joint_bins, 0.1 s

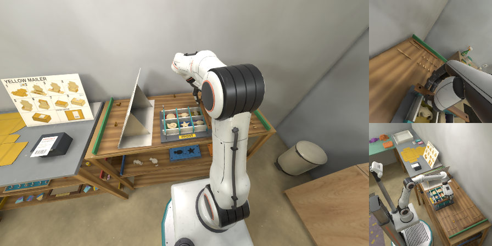R joints -6 19 93 -64 93 81, 617 -70 121, -2 2 -100, -4 -100 -2, 15, tips 21 47 176, 35 83 178, 10 84 178, -14 61 80, -31 60 72. Torso joints 389. Base. Camera 18 144 652, 64 -10 -77, -16 -99 0

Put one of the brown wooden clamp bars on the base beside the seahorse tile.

128 128 128 128 128 128 1 128 128 128 128 128 128 128 128 128 128 128 128 128 128 128 128 128 128 128
